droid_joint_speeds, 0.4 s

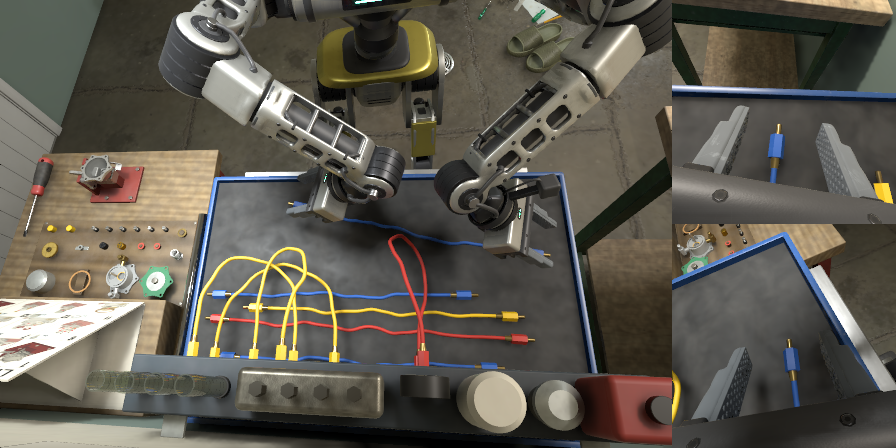R joints 117 7 -129 92 116 -106 -6, 389 -167 61, -22 -71 -67, -96 29 0, 60. L joints 114 18 -128 91 81 -97 -42, 514 239 60, 22 71 -67, 96 -29 0, 60. Torso joints 427. Base. Camera 735 -30 748, -38 -10 -92, 4 99 -12

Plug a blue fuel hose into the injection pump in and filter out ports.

[-0.06, 0.00, -0.03, -0.02, -0.02, 0.03, 0.04, 0.81, -0.08, -0.04, 0.00, -0.07, 0.02, -0.01, 0.05, 0.78, 0.000, 0.000, 0.000, 0.000]
